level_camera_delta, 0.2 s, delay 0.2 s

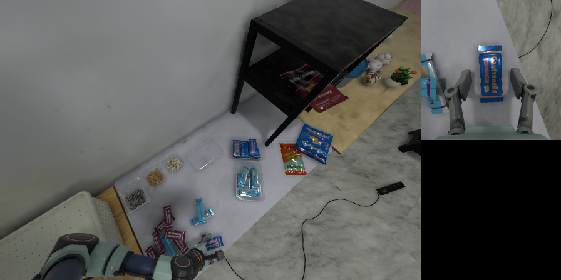R 1 767 -166, 41 91 11, 26 0 -96, 66. Base. Camera 798, 0 91 42, 100 0 0

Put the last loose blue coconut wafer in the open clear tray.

R500511500500500500500 B500500500
